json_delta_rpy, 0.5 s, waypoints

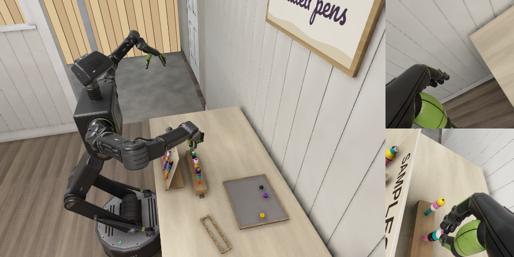R 457 -193 158, 0 -1 -100, 40 92 -1, 7, tips 16 34 124, 24 54 126, 6 58 126, -10 43 56, -22 41 51. L 338 432 348, 0 0 -100, -99 -10 0, 96, tips 15 12 123, 21 -106 124, 4 -106 125, -13 -107 122, -28 -104 102. Base. Camera 311 -1145 1035, 12 78 -62, 98 -19 -5

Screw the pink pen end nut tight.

{"right": {"position": {"x": 1.6, "y": 0.3, "z": -0.7}, "rotation": {"roll": 0.1, "pitch": 0.4, "yaw": 57.9}, "grip": 0.23, "thumb": {"thumb_x": -0.1, "thumb_y": -5.5, "thumb_z": 0.0}, "index": {"index_x": -0.6, "index_y": 11.5, "index_z": -0.4}, "middle": {"middle_x": 0.0, "middle_y": 8.1, "middle_z": -1.0}, "ring": {"ring_x": 0.1, "ring_y": -2.5, "ring_z": 7.8}, "little": {"little_x": 0.5, "little_y": -1.6, "little_z": 4.6}}, "left": {"position": {"x": 1.0, "y": -0.2, "z": -0.7}, "thumb": {"thumb_x": 0.0, "thumb_y": -0.1, "thumb_z": 0.0}}, "base": {"forward": 0.1, "left": -0.1, "turn_left": 0.0}}
